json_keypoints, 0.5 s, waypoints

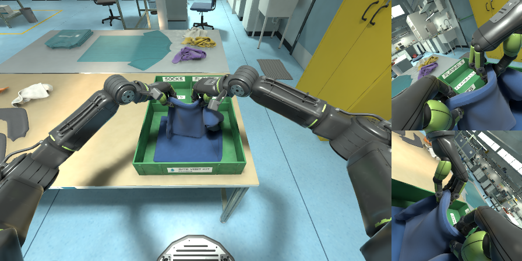R 586 -17 1005, 25 11 -96, 60 76 24, 3, tips 16 43 122, 23 61 126, 4 62 126, -13 55 122, -27 56 110. L 587 93 997, 13 -32 -94, -89 37 -25, 0, tips 18 -47 122, 21 -64 127, 4 -52 123, -12 -51 122, -28 -53 109. Base. Head 0 50. Camera 102 1 1424, 64 0 -77, 0 -100 0
{"right": {"points": [556.3, -30.0, 1120.7, 579.1, -25.5, 1002.4, 593.1, -7.8, 1008.1], "thumb": [16.2, 43.4, 121.7], "index": [23.1, 61.5, 126.3], "middle": [4.0, 62.1, 126.2], "ring": [-12.9, 54.9, 122.0], "little": [-27.4, 55.7, 109.5]}, "left": {"points": [571.5, 131.0, 1109.9, 578.5, 96.5, 994.7, 596.3, 89.0, 999.7], "thumb": [17.8, -47.0, 121.8], "index": [20.6, -64.4, 127.1], "middle": [3.8, -51.8, 123.1], "ring": [-12.4, -50.8, 121.7], "little": [-27.8, -52.9, 109.4]}, "base": [0.0, 0.0, 0.000], "head": [0.001, 0.872]}

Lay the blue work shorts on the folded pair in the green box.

{"right": {"points": [504.5, -14.5, 1086.3, 529.3, -7.4, 968.6, 534.9, 11.4, 972.7], "thumb": [19.6, 71.4, 106.3], "index": [20.1, 39.5, 116.8], "middle": [4.8, 49.8, 120.8], "ring": [-12.3, 54.3, 121.3], "little": [-27.3, 55.7, 109.5]}, "left": {"points": [504.5, 150.3, 1078.5, 519.6, 115.5, 964.2, 537.0, 108.1, 970.5], "thumb": [19.9, -74.9, 105.7], "index": [19.7, -36.5, 115.9], "middle": [4.4, -47.2, 121.0], "ring": [-12.4, -50.7, 121.7], "little": [-27.7, -52.8, 109.4]}, "base": [0.0, 0.2, 0.000]}
